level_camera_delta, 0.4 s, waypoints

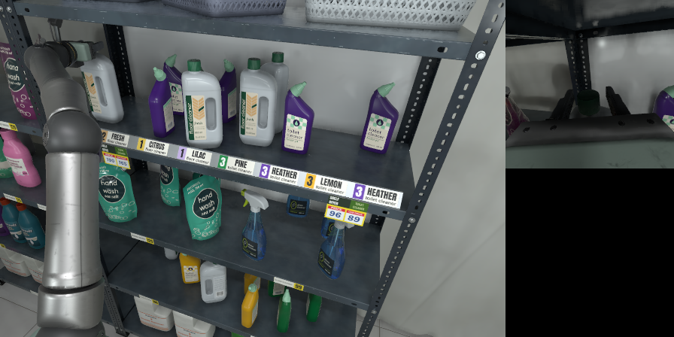R -511 223 1048, 11 2 99, 99 0 -11, 56. Base. Camera 1240, 2 54 84, 100 -3 0

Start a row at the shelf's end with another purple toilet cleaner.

R501497452500500500500 B500500500
